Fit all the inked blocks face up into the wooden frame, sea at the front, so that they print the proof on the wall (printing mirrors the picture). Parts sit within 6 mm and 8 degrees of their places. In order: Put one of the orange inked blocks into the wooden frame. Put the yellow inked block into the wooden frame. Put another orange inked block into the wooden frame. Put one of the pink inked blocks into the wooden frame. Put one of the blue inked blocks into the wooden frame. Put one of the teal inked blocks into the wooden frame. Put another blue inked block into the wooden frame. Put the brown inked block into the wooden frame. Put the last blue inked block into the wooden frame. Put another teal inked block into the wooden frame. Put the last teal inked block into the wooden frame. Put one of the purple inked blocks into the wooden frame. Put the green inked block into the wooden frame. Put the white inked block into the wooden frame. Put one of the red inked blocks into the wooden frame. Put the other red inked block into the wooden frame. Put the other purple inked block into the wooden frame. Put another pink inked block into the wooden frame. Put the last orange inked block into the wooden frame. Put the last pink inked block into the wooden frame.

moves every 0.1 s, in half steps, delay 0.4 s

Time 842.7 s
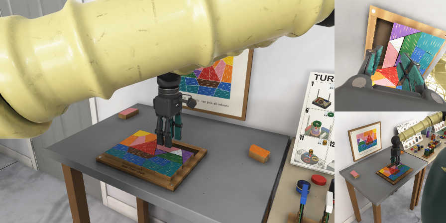C522 R502599428500600499445499417050e548495326

R614498495500520498500e505516470
R614498495499518498500e505516481
R616500496499518498500
R612500497500518498500
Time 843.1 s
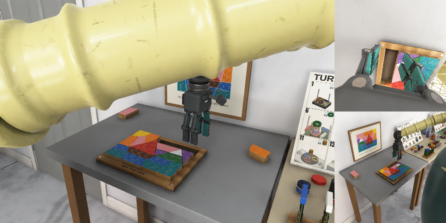C522 R526598427498600499435498424061e550499316

R604502495500516498500
R590504495500512498500e502512499
R571510497500506498500e503514505
R544512498500504498500e502510507
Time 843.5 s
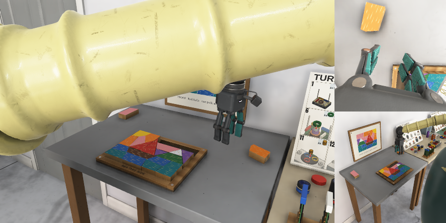C522 R552598426498600499425498434061e551501313

R518512500
R504508501
R500502500
hold
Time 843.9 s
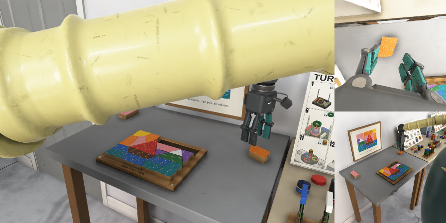C522 R570600425498600499420498440061e551504313

hold
hold
R498498501
hold
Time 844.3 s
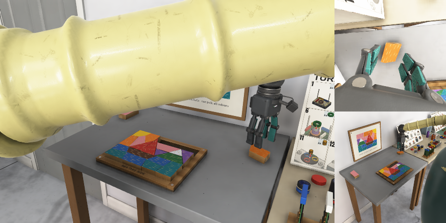C522 R572601425499600499420499440061e551504314

R495498503
hold
hold
hold
R498504500
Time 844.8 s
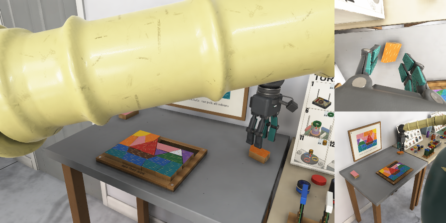C522 R572601425499600500420499440061e551504314

R498512500
R498522500
R498528500
R498526500
R498520501
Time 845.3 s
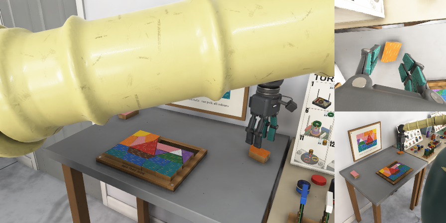C522 R571602425499600500420499440061e551504314

R498514501
R498510500
R498504500
R498500501498500500478
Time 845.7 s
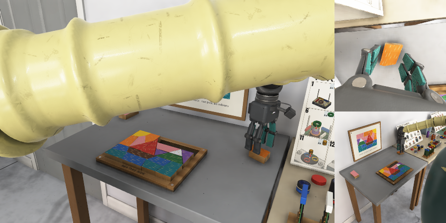C522 R571608425499600499420499440061e551506316

hold
hold
hold
hold
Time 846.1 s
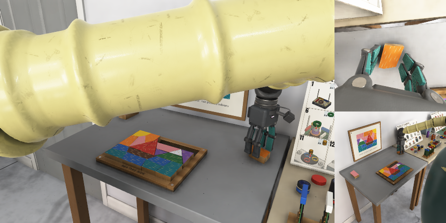C522 R571610425499600499420498440061e551506317

hold
R500498500500500498494
hold
hold
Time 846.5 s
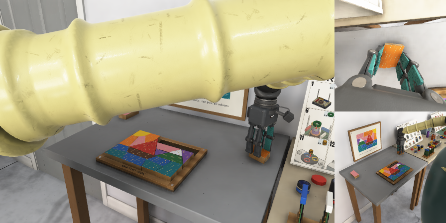C522 R571610425499600499420498440044e551506317

hold
hold
hold
R498488500
R496476501e500502490
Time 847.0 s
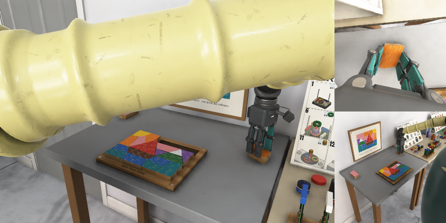C522 R571610425500600499420499440044e551506317

R485458502e499494487
R468448504500498502500
R437456513500492502500
R404474522500488500500
R388490526500484500500e495484519
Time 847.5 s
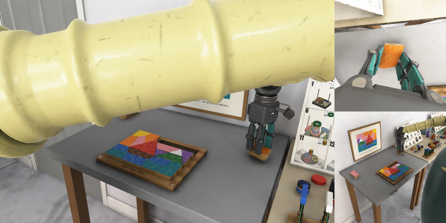C522 R570605425500600499420499440044e551505315

R385496525500482502500e496488524
R383500523500480502500e495490536
R382500526500478500500e494486542
R382500526500480500500e490482547
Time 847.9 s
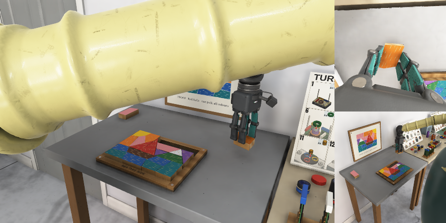C522 R552599429500600499425499434044e550500317

R382498526500480502500e489484551
R385500525500482502500e488486555
R391502523501484502500e486486556
R406504520501488502500e485486552
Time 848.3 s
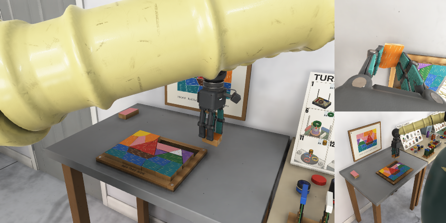C522 R526599435500600499436499423044e548497325

R426504517500492502500e486490546
R454506509e493500529
R478508505
R491504502
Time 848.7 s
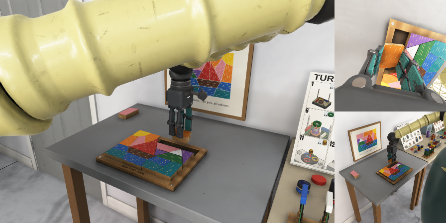C522 R503599439500600499446499416044e545493338

R494500500
R494500500
hold
R500500502
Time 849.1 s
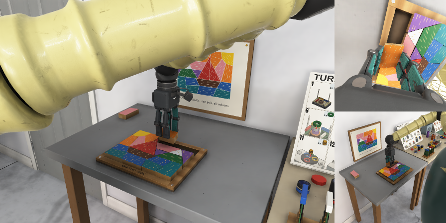C522 R496600441499600499447498415044e544493342

hold
hold
hold
hold
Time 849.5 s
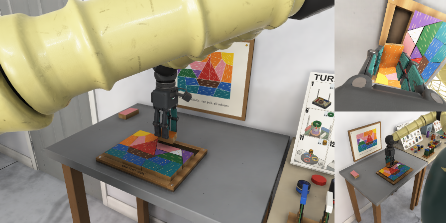C522 R496601441499600499447498415044e544493343

hold
R500500498
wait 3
R500502500
R503506497
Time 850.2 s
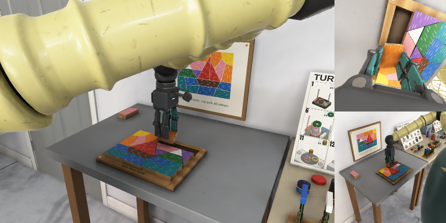C522 R496601441499600499447498415044e544493343

R503508497
R500506498
R498506500
R498506500
R498506500
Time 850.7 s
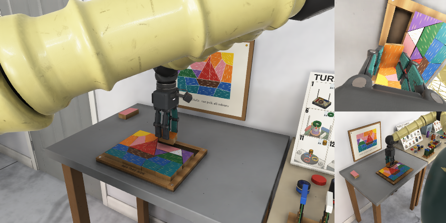C522 R496602440499600499447498415044e544494342

R496506501
R496506501
R496506499
R494506499
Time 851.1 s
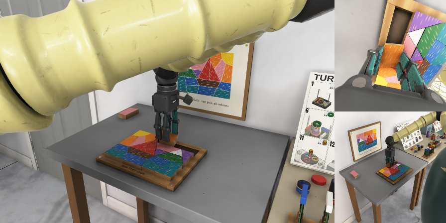C522 R496603440499600499447498415044e544494343

R494506499
R496506501
R498506501
R500506500
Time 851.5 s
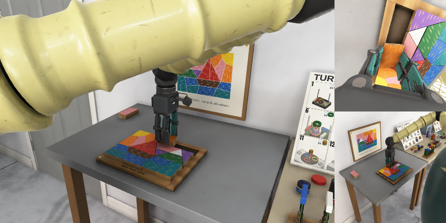C522 R495605440499600499447498415044e544495344

R500504500
R500502500
hold
R498500501
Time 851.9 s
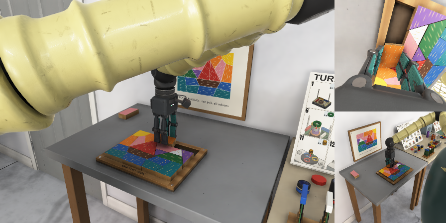C522 R495606440499600499447498415044e544495345

hold
hold
hold
hold
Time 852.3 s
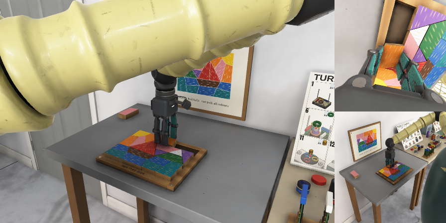C522 R495607440499600499447498415044e544495345

R498500501
hold
R498500501500500500515
R498500500500500500508
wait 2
R500498502
